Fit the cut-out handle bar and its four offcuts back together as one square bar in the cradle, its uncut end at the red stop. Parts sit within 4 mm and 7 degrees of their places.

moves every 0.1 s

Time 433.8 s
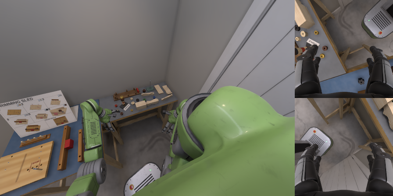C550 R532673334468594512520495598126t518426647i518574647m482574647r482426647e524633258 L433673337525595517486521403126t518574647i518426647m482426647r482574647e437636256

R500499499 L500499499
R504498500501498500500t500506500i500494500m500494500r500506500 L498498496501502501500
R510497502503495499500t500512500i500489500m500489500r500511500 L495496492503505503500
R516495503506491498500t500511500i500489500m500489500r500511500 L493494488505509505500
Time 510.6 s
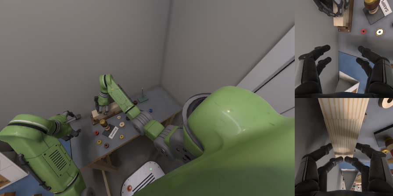C550 R413649346458589481553507415054t519466647i518536647m482509641r482491641e491620307 L399621305475586545546551428070t518543646i518457647m482457646r482543647e440623230

Rt500498500i500502500m500503501
Rt500494500i500506500m500510502r500490502
Rt500493500i500508500m500522505r500478505
Rt499496500i500505500m500523505r500477505
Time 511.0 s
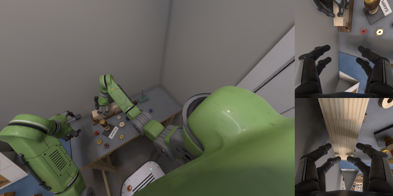C550 R413649346458589481553507415065t519460647i518541647m482519644r482480643e491620307 L399621305475586545546551428070t518543646i518457647m482457646r482543647e440623230

Rt499500500i500501500m500518503r500483503
Rt500503500i500498500m500510501r500491501
Ri500496500r500495500
hold
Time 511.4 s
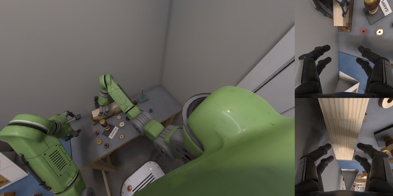C550 R413649346458589481553507415064t519461647i518541647m482537647r482463646e491620307 L399621305475586545546551428070t518543646i518457647m482457646r482543647e440623230

R501498500
R501495500m500501500
R501487499
R504482498500501500500t500497500i500503500m500504500r500497500
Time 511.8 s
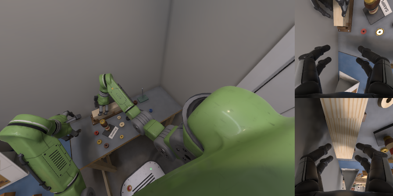C550 R413647346458589481553507415061t519461647i518539647m482538647r482461646e491619308 L399621305475586545546551428070t518543646i518457647m482457646r482543647e440623230

R513482499500503499500t500491500i500508500m500509500r500491500
R525487502501505498500t500486500i500514500m500514500r500486500
R537493504503508496500t500484500i500516500m500516500r500484500
R545497504504511495500
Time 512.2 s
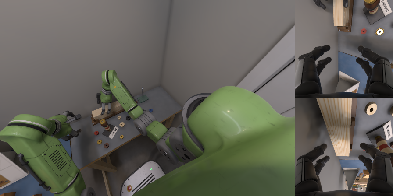C550 R422642347459590486547508412089t519447647i518552647m482552647r482448647e496620306 L399621305475586545546551428070t518543646i518457647m482457646r482543647e440623230

R549499504504512495500
R551500501504513496500
R550500494505513496500
R549501486505513495500r500499500
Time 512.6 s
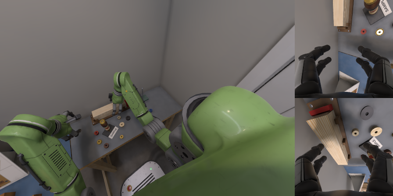C550 R442642348462592499530512405099t519442647i518557647m482557647r482443647e507625297 L399621305475586545546551428070t518543646i518457647m482457646r482543647e440623230

R547500479505513496500
R545500475505513496500e532504460 Le500501501
R545500473505513497500
R545501473505513497500
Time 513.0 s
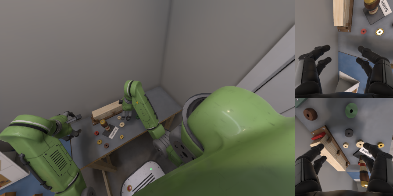C550 R461642339467593514513519403100t519442647i518557647m482557647r482442647e520629282 L399622305475586545546551428070t518543646i518457647m482457646r482543647e439624230

R545502472505514498500
R544501472505513498500
R544501472505513499500
R542501474505513499500
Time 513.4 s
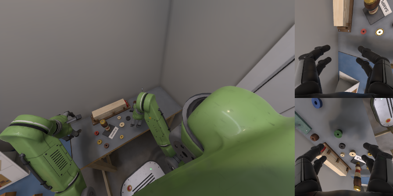C550 R479642329471592527494526404100t519442647i518557647m482557647r482442647e534632264 L398622305475586545546551428070t518543646i518457647m482457646r482543647e439624230

R535501478504510499500
R527501483503507499500
R517501489
R510501493500502500500
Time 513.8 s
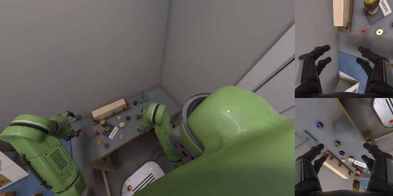C550 R491643322475590534484531406100t519442647i518557647m482557647r482442647e543633252 L398622306475586545546551428070t518543646i518457647m482457646r482543647e439624231

hold
hold
R501500499
hold
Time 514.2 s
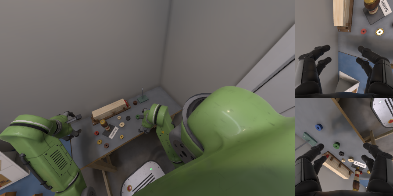C550 R492643322475591534483531406100t519442647i518557647m482557647r482442647e543633251 L398622305475586545546551428070t518543646i518457647m482457646r482543647e439624231

hold
hold
hold
hold
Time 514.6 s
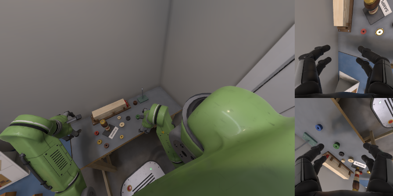C550 R492643321475591534483531406100t519442647i518557647m482557647r482442647e543633251 L398622305475586545546551428070t518543646i518457647m482457646r482543647e439624231

hold
hold
hold
hold
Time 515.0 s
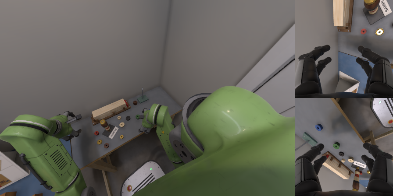C550 R492643321475591534483531406100t519442647i518557647m482557647r482442647e543633251 L398622305475586545546551428070t518543646i518457647m482457646r482543647e439624231

done
